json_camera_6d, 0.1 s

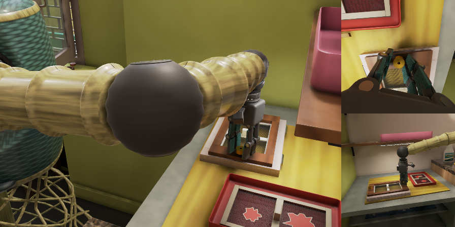R 195 93 917, 0 89 45, -73 -31 61, 36. Camera 564, 0 -89 -45
{"arm": {"position": [0.195, 0.093, 0.917], "rotation": [-0.687, 0.324, -0.651, -0.727, -0.308, 0.614], "gripper": 0.036}}

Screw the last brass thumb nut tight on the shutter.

{"arm": {"position": [0.195, 0.093, 0.916], "rotation": [-0.693, 0.321, -0.645, -0.721, -0.311, 0.619], "gripper": 0.013}}
